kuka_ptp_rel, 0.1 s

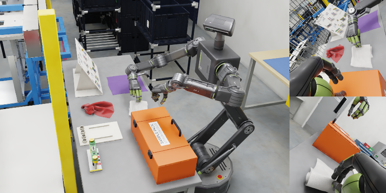R joints 54 25 -50 71 107 -66 -67, 533 -22 59, 2 43 -90, 1 90 43, 0, tips 16 43 121, 23 58 124, 7 57 124, -10 43 56, -22 42 51. L joints 117 68 -106 100 119 -59 -27, 482 263 239, 5 -7 -100, -57 81 -9, 21, tips 15 -29 125, 23 -65 126, 6 -65 125, -10 -40 66, -22 -39 59. Torso joints 418. Base. Camera 965 1687 1257, -22 -80 -55, -97 25 3

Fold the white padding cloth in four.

R: PTP_REL {A1 -0.76, A2 0.09, A3 0.65, A4 -0.83, A5 0.87, A6 -0.31, A7 -1.62}
L: GRIP(21.5)
